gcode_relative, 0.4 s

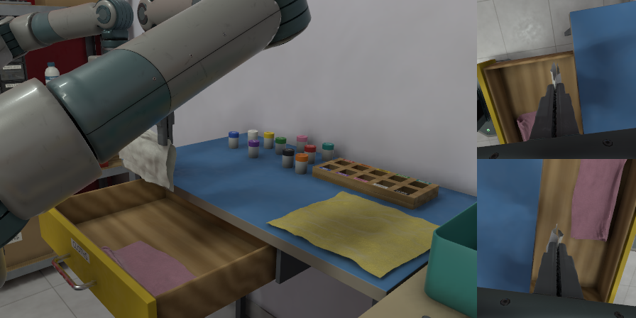R 495 87 916, 1 0 -100, -100 -1 -1, 2. L 495 290 917, 1 0 -100, 100 0 1, 2. Base. Camera 32 -687 1155, 63 72 -30, 76 -65 1

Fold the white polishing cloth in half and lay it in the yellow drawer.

T1 G91 G1 X-51.1 Y-9.6 Z-19.5 A0.0 B0.0 C0.0 S4.1
T2 G91 G1 X-50.8 Y-9.6 Z-19.7 A0.0 B0.0 C0.0 S0.0
